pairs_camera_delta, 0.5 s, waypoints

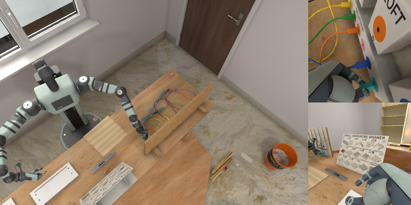R -777 477 1586, 41 -26 87, 83 50 -24, 15, tips 12 20 105, 12 59 105, 5 37 62, -8 34 55. L -70 329 1912, 11 99 13, -40 16 -90, 0, tips 11 -32 103, 13 -50 105, 6 -38 53, -8 -36 47. Base. Camera 1892, 5 -48 -88

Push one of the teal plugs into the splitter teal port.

R: position x=+1 y=+2 z=+0 rotation rx=+0.0 ry=-0.1 rz=+0.1 grip=-1 thumb thumb_x=+0 thumb_y=+0 thumb_z=+0 index index_x=+0 index_y=+0 index_z=+0 middle middle_x=+0 middle_y=-1 middle_z=+1 ring ring_x=+0 ring_y=+0 ring_z=+0 | L: position x=+5 y=+10 z=-9 rotation rx=-0.9 ry=+0.4 rz=-0.2 grip=+1 thumb thumb_x=+6 thumb_y=-28 thumb_z=-15 index index_x=+7 index_y=+30 index_z=-17 middle middle_x=+0 middle_y=+0 middle_z=+0 ring ring_x=+0 ring_y=+0 ring_z=+0 | base forward=+0 left=+0 turn_left=+0.0
